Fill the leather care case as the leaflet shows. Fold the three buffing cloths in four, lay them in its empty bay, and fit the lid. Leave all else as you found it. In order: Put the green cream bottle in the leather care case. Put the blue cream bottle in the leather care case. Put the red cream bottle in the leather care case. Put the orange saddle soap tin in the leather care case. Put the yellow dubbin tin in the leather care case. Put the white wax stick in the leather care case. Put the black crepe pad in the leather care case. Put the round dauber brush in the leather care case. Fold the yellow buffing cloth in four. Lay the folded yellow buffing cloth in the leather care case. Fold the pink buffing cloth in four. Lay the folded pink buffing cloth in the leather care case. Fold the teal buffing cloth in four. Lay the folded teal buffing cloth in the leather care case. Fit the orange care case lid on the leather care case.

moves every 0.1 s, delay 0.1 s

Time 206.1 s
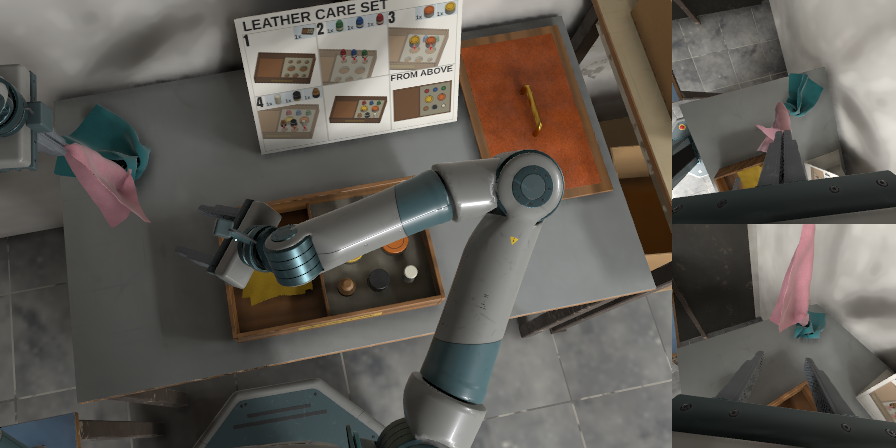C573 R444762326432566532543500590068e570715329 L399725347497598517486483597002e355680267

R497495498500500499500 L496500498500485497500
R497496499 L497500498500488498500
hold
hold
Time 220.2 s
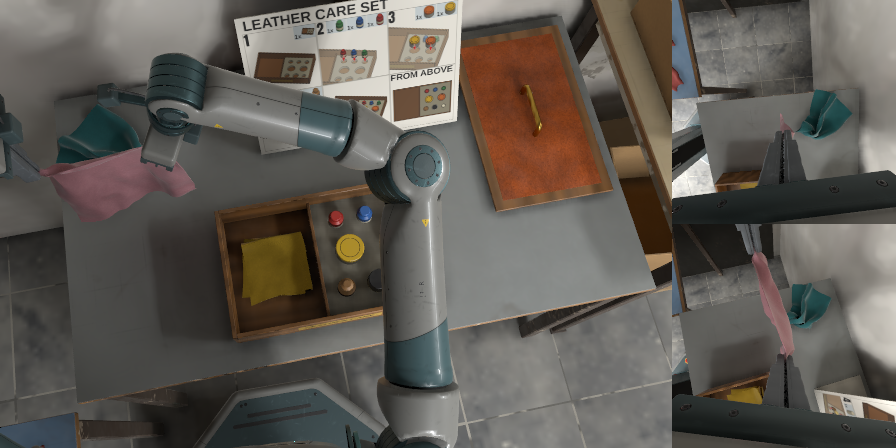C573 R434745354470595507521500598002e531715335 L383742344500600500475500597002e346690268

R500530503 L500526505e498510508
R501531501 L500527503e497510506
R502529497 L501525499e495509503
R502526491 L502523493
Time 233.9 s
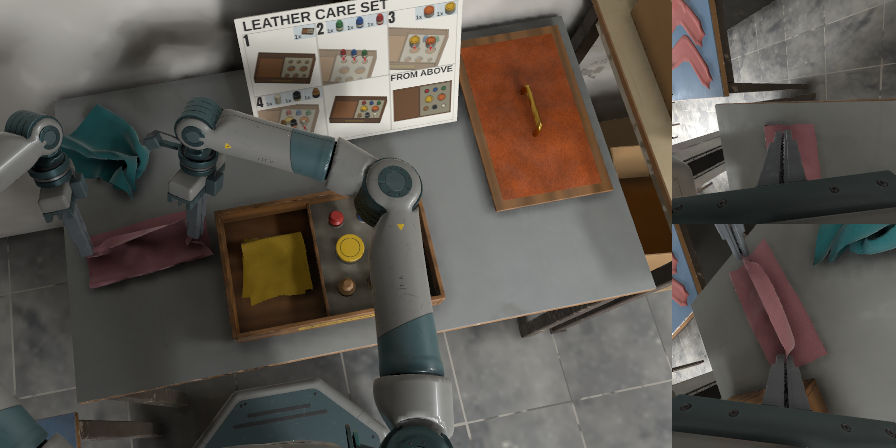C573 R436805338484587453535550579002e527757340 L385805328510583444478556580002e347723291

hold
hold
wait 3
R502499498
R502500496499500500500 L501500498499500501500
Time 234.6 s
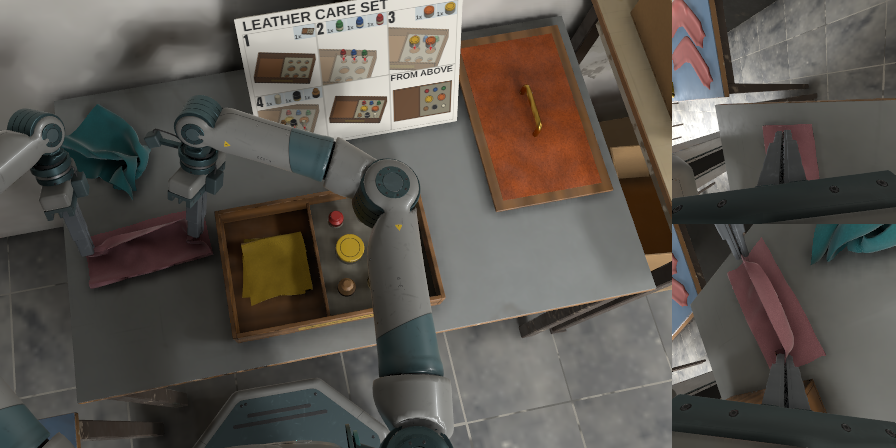C573 R436806338484587453535550579002e527757340 L385805328510582444478557579002e347723291

R503501494 L501501497498500501500
R503502493498500500500 L501503497498500500500
R504503492498500500500 L501504497498500500500
R504503491497500500500 L501504496498500500500
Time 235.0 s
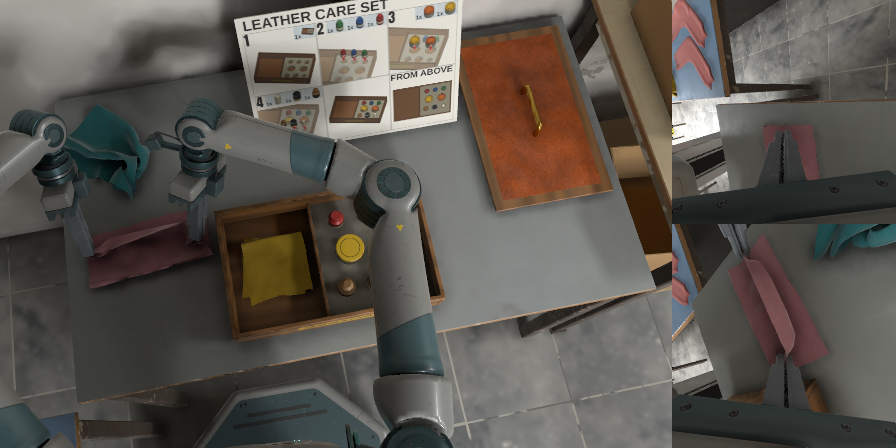C573 R437807336484586451536551578002e527758340 L385806328510581442478558578002e347724291

R504502491 L501503496498500500500
R503502492498500499500 L501503496498500500500
R503501493498501499500 L501502497498500500500
R502501494 L501502498
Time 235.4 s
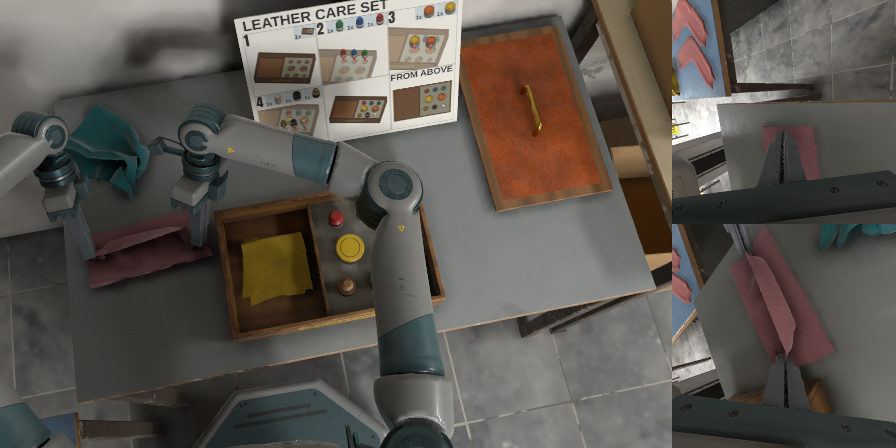C573 R438808333485585449536553577002e528760340 L385808327511579440478560576002e348725292

R502500496499500500500
hold
hold
hold
R501499501 L500499500
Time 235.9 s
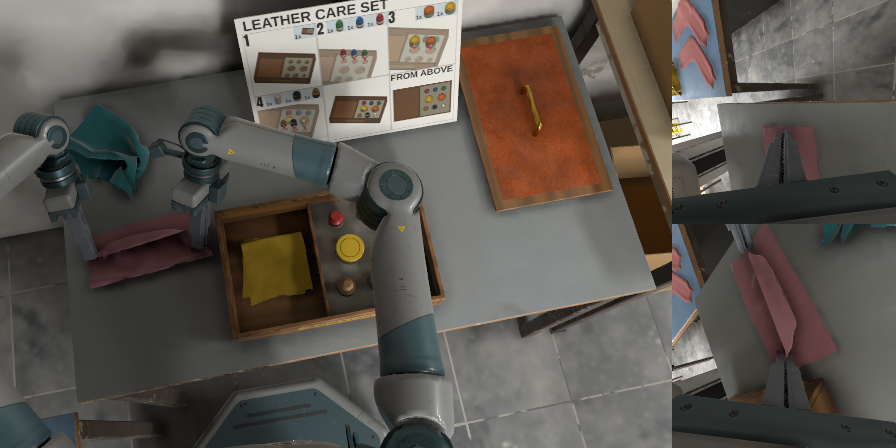C573 R438808333485584448536553576002e528761340 L385808327511579440478561576002e348726292

R500499504 L500499501499501500500
R499498507499500500500 L499498503
R498498510498501500500 L499498505498500500500
R498498511 L499498506
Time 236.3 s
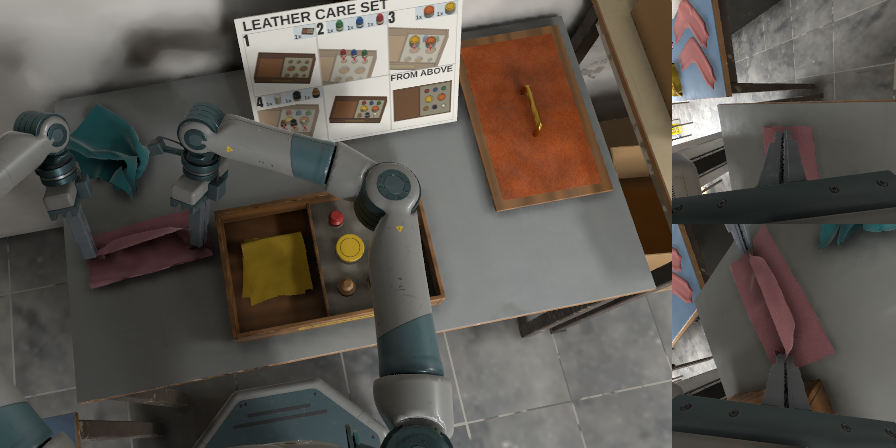C573 R437808334485584448536554576002e527761340 L385808327511579439479562576002e348726293

R498498512498500500500 L499499506498500500500
R498498511 L499499506
R498498510499500500500 L499499505
R499498508 L499499504499501501500
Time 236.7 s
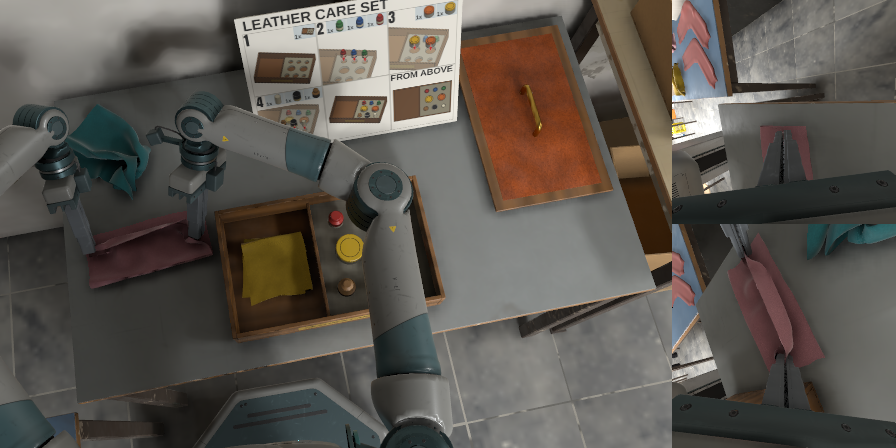C573 R436808339485583446536556575002e523760340 L384808330511577438479563574002e351728295

R500498506
L500499501
hold
L500499500500500500500
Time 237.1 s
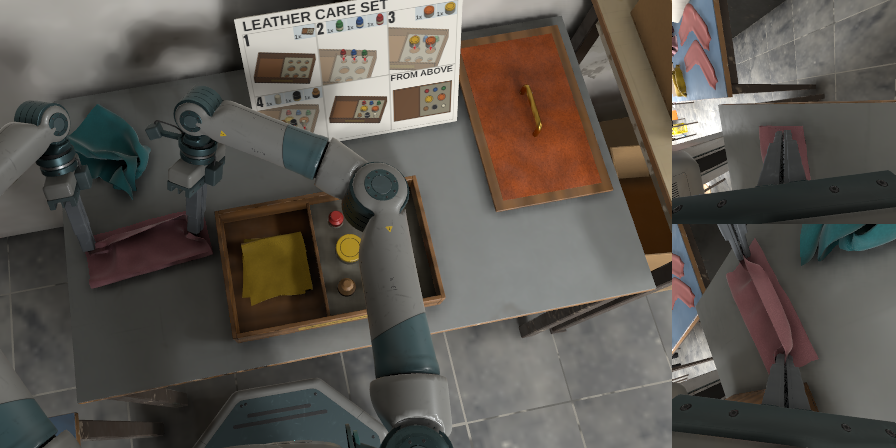C573 R435808340485583446536556575002e522760340 L384808331510577437479564574002e352728296

hold
hold
hold
R501499499499500500518 L500499498499500500518
hold
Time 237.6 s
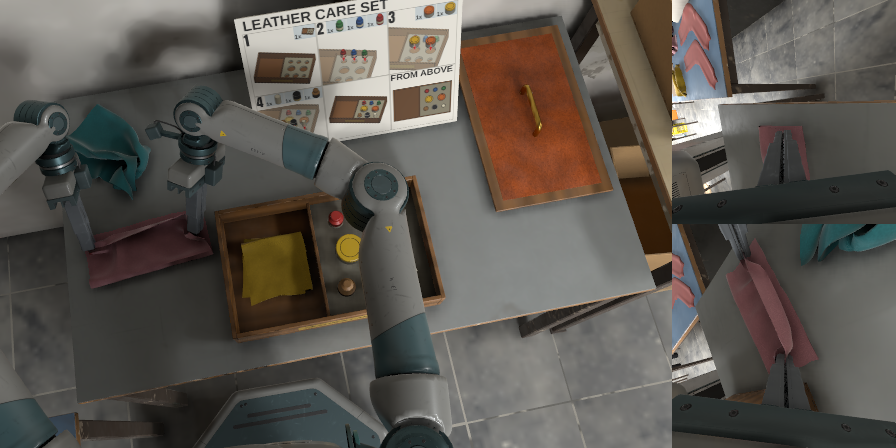C573 R435808341485583446536556575002e522760340 L384808331511577437479564574005e352728296

hold
hold
L502498499
hold
hold
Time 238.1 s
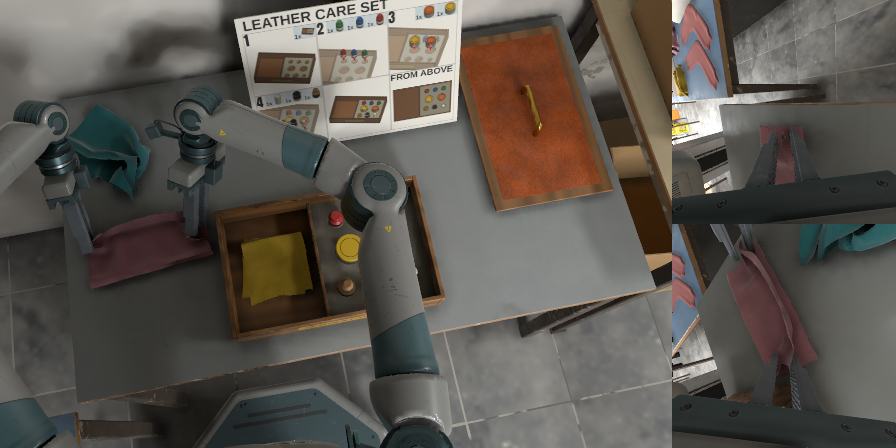C573 R435808341485582445536556574020e522760340 L384808331511576436479564574020e352729297

hold
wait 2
R502495502 L500495503
R503490505 L500490506
R504482510e493498499 L499483512
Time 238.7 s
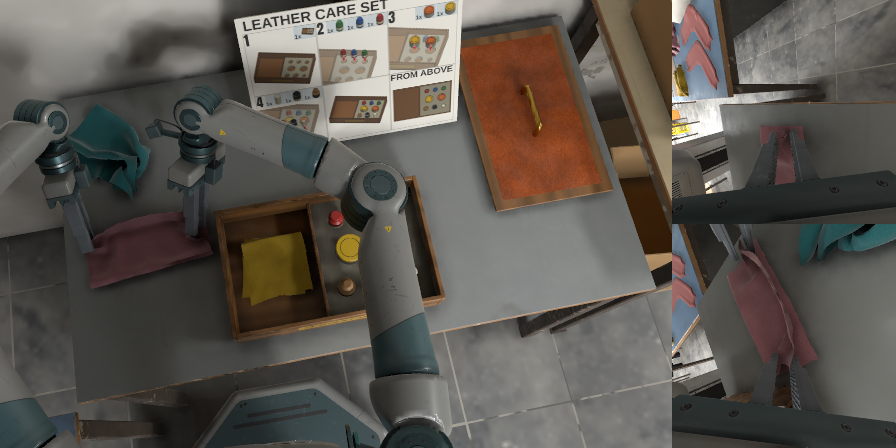C573 R436807341485582445536556574020e522760340 L383807332511576436479564573020e352729297

R505477514e488504498 L499479516
R506474516e484509497 L498476518
R506474516e480511496 L498475519
R506475514e477513495 L498476518
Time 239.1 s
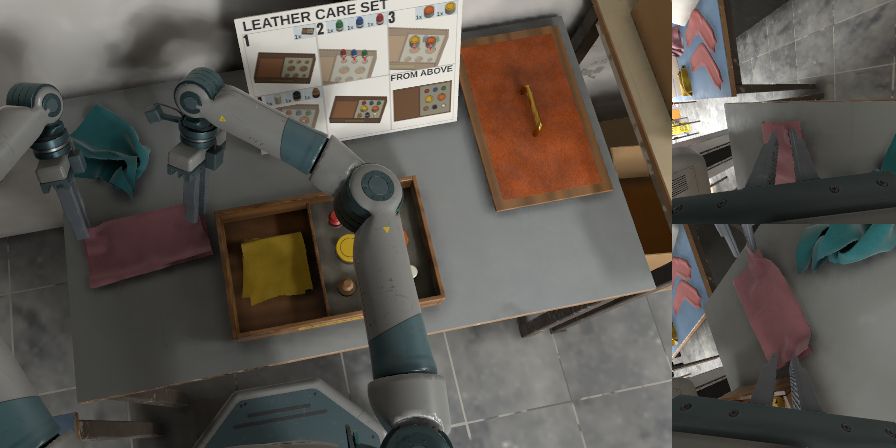C573 R437799347485582445536557574020e518761339 L382800338511576436479564574020e357727300

R506478511e483505496 L498478516
R505485506501501500500e490501499 L499482512
L500486509
hold
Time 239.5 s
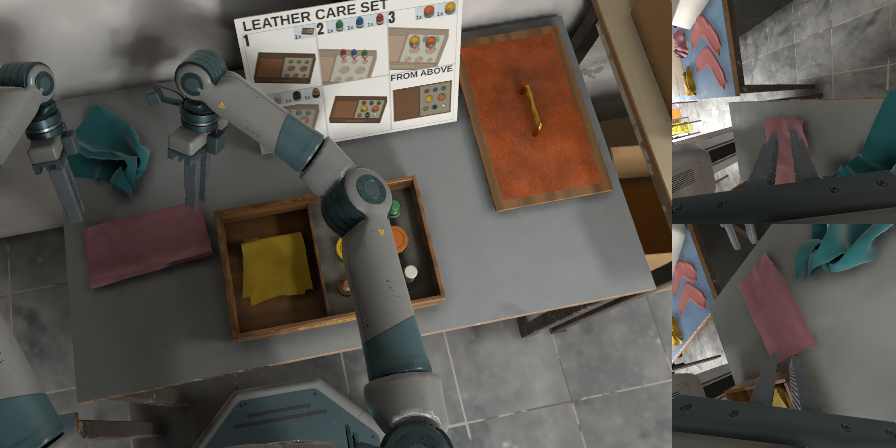C573 R438793350484582445537556574020e514763338 L382793343511576436479564573020e361726303

hold
hold
L500498499
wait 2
R499499499501501499500 L503499497503502500500
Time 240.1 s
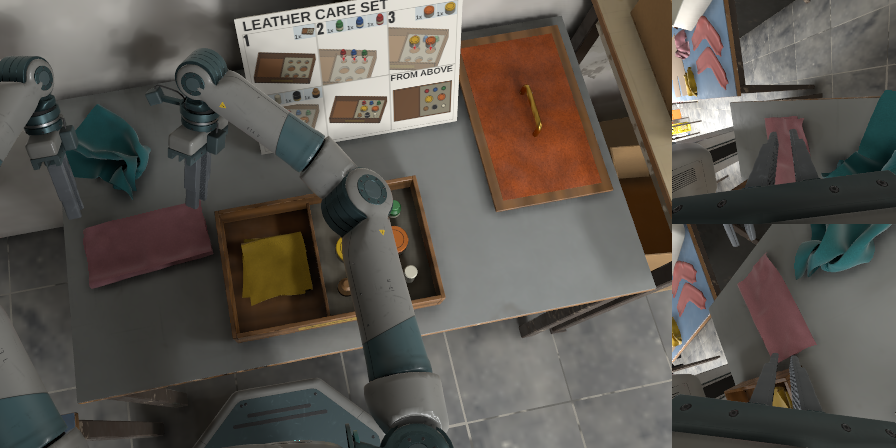C573 R438793350484583446537556574020e515763338 L381793344511576436479564574020e362726303

R498499499501502497503e495492500 L505499495505505499503
R495499498502505496500 L507499491508510497500
R494499498504507494503e497486501 L509500489509513496500e488486487
R493499498504508494500e497487501 L510500488511515495500
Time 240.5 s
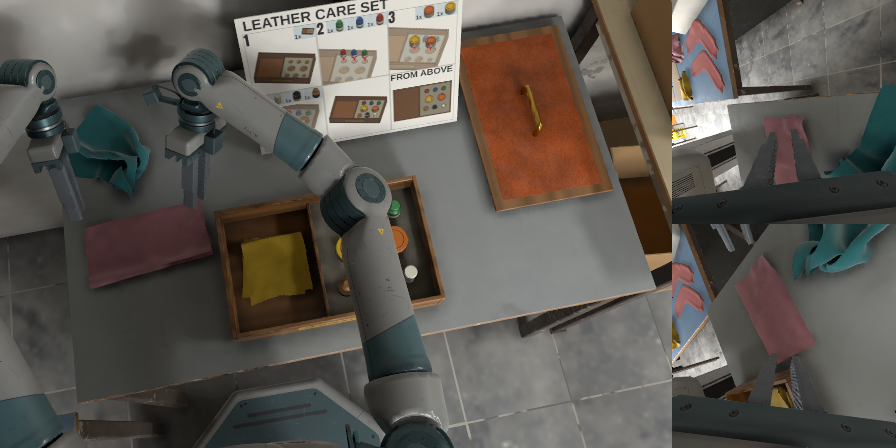C573 R437793350485584447540554574023e514761338 L382793343509579439483561577023e360723301

R493499498505508493500e496484501 L510500488511515495500
R492499499504508493500e495485499 L510499488512515495500
R492499498505508493504e493484500 L511500488512515495504
R492499498504508494500e493484500 L511499488512515495500
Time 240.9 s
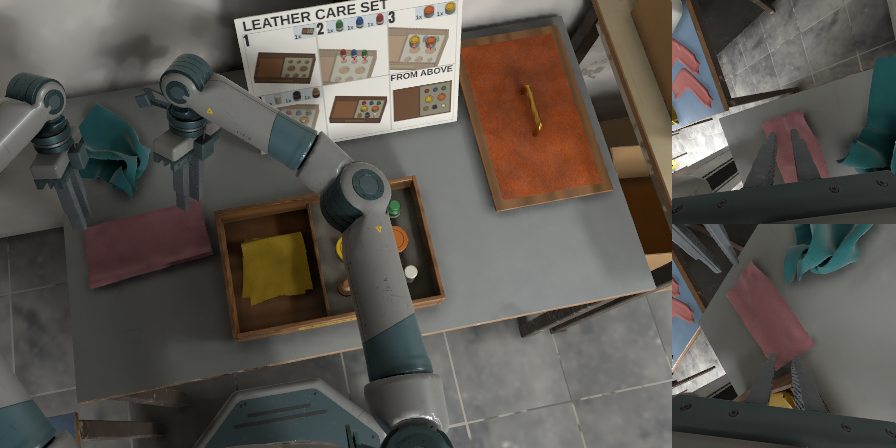C573 R434793350488588453552546572030e513755339 L386793338502587451503549587023e352717293

R493499498505508494500e493485500 L512499488511515495500
R493499498505508494500e493486499 L511499489511515495500
R493499498505508493504e491484498 L512499489511515495504
R492499498504508493500 L512499489512515495500
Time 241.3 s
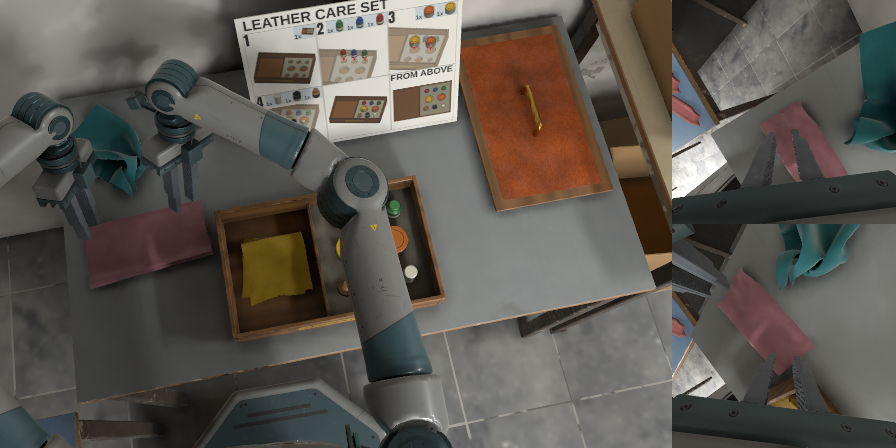C573 R432793349490591459561538570030e512751339 L389794335500592461519538590027e348714288

R493499498504508493503 L512499488512515495500
R493499499504508493500 L512499488511515495500
R493499499505508493500e488486496 L512498488511515495503
R493500498505508493500e486488496 L513499489511516496500
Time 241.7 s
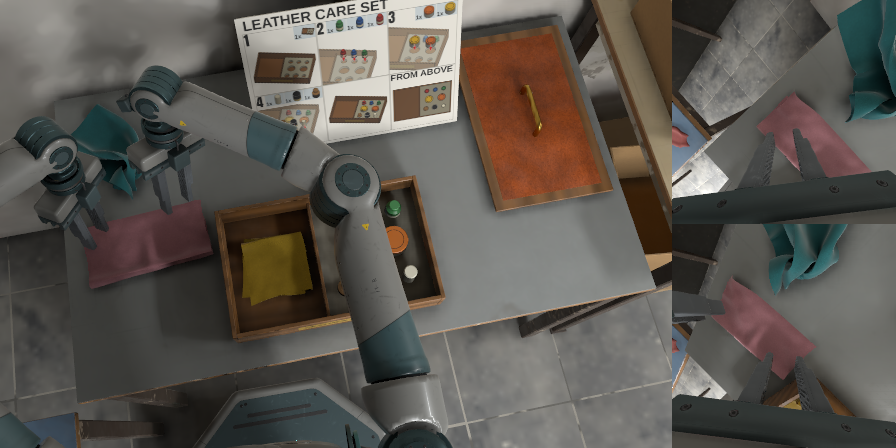C573 R428793349495593464571528564037e507745337 L393794331499597476539522589035e341713281

R492499497505508494504e487490496 L513500489512516496500
R492500496504508494500 L513501490511516496500
R491502496504508494500 L513502491510516497500
R489504495503508495500 L514504492509517500500
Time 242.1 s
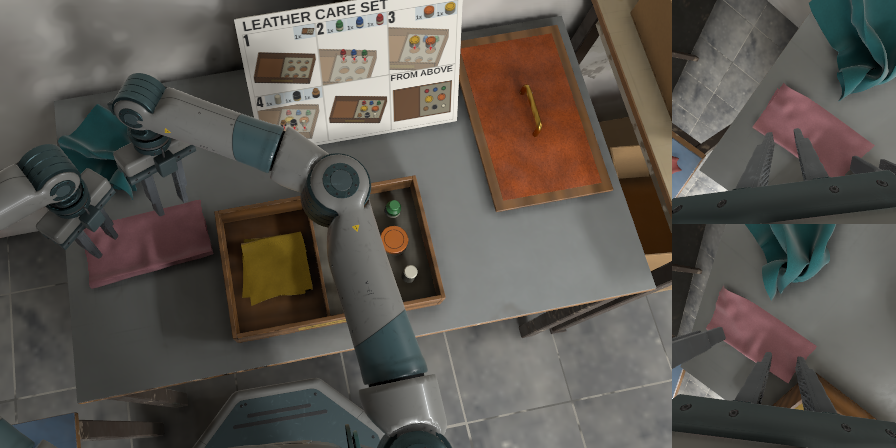C573 R426793348499595469578520559041e505743337 L397794328500599488554510583034e338713277

R488505494503509496504 L515506493508517502503
R488506493502509496500 L516507493508517503500e504498504
R487506493502510496500 L516507494508518503500e505498505
R487507493502510496500 L515507494508518503500e505498505
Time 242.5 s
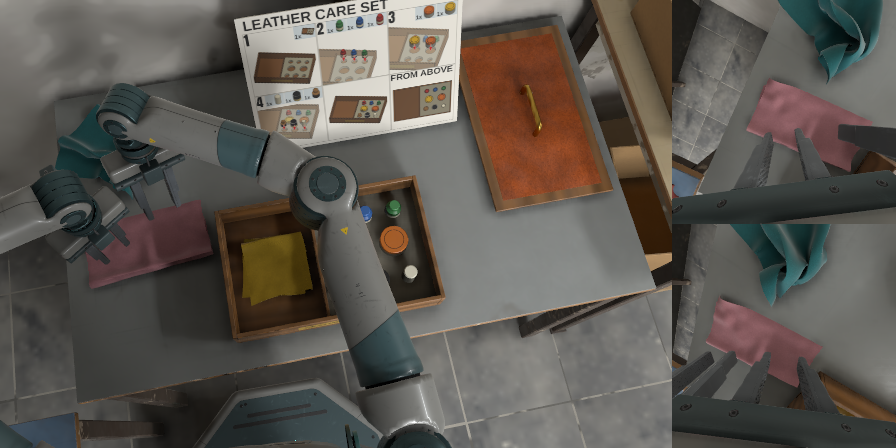C573 R421796346502596473585513551045e498742335 L402796326497600500571502570037e338712276

R486507492502509497504 L515508494508518503500
R487507492503509497500 L515508494508518503500
R487507493503509496503 L516508494508518503503
R487507493503510496500 L516508494507518503500
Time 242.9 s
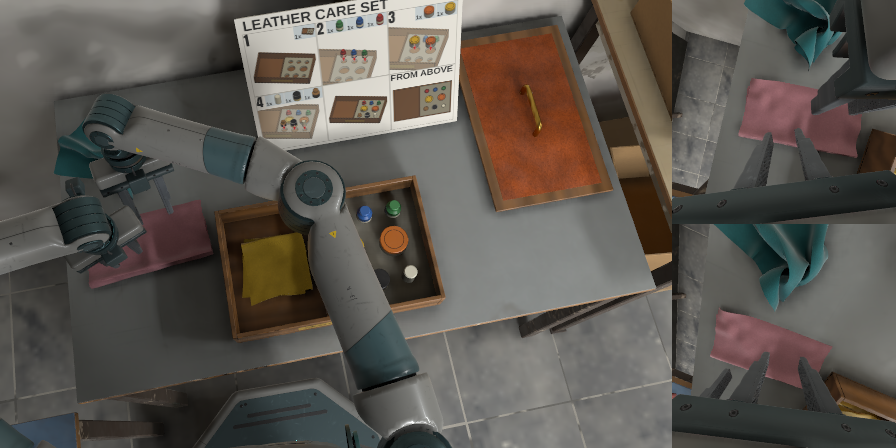C573 R416798344503597475591508541052e494742333 L407799324494599510585500553037e339712278

R487507493502510496500 L516508494507517503500
R488507493502509497500 L515508495507516503500
R489506493502508497500 L514507495507515503500
R492504494502506498500 L512505496506512502500
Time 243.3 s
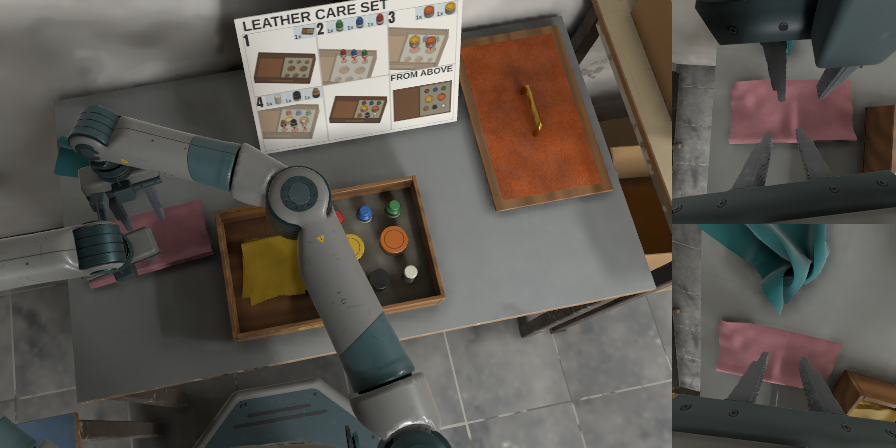C573 R412801342505597477595502531052e489743331 L412802323493598520594499535040e341713280

R494503495501505498503 L509503497504509502500
L506501498
L503500499501503501500
hold
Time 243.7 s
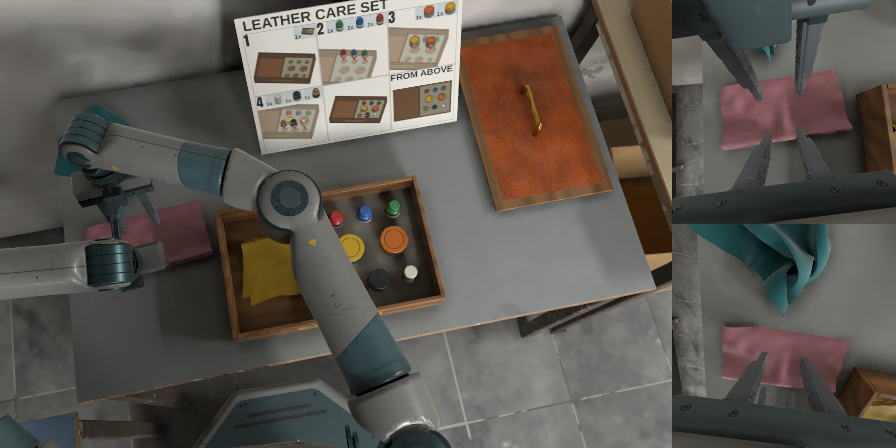C573 R410802341506597478597500526055e486743329 L414804322493597525597500526040e342713282

L501499499
hold
hold
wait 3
L501510499
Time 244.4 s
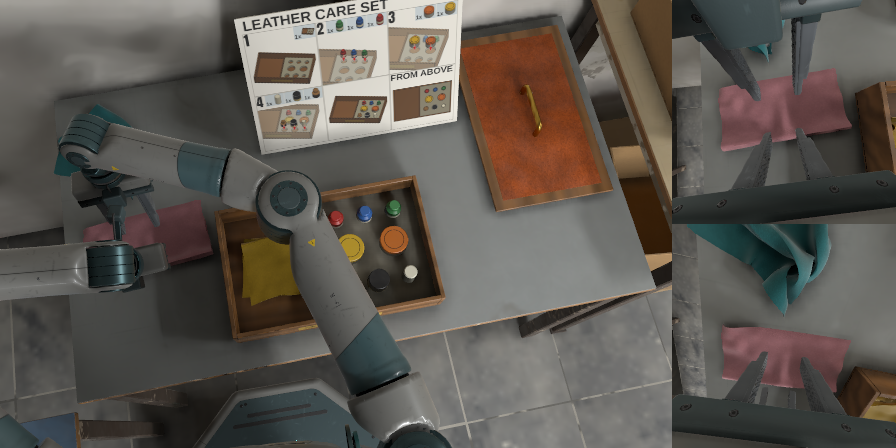C573 R410802341506597478597500526055e486743329 L414804322493597525597500525040e342713282

L500520499e500512506
L500522499e500513507
L500517499e500510505
L501510499
